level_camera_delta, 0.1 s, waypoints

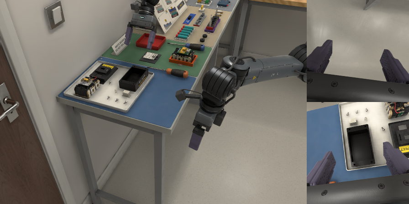R -72 580 1078, -25 76 -59, -92 0 39, 94. L 137 633 603, -12 99 9, 47 -2 88, 94. Base. Camera 742, -1 64 77, 100 1 0

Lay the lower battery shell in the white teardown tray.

done
